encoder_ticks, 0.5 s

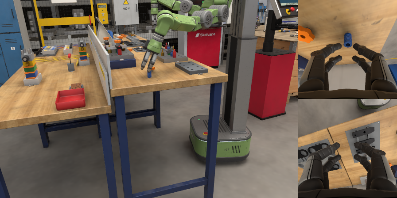R joints 26 10 91 15 111 158 -5, 511 -405 1071, 0 0 -100, 0 100 0, 36, tips 18 -26 146, 18 26 147, -18 26 147, -18 -26 147. L joints 43 31 39 29 46 -98 -103, 602 580 934, 41 0 -91, 0 100 0, 28, tips 19 22 147, 18 -22 146, -18 -22 146, -18 22 146. Torso joints 731. Base. Camera 595 1767 1225, 0 -93 -37, -100 2 -4
2344,2161,3088,2219,3316,3844,1996,36,18,-26,146,18,26,147,-18,26,147,-18,-26,147,2533,2401,2493,2382,2573,939,879,28,19,22,147,18,-22,146,-18,-22,146,-18,22,146,731,0,0,2048

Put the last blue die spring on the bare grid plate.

2344,2161,3088,2219,3316,3844,1996,35,18,-26,147,18,26,147,-18,26,147,-18,-26,147,2533,2401,2473,2383,2562,964,862,1,19,4,141,18,2,139,-18,1,139,-18,-2,139,731,0,0,2048
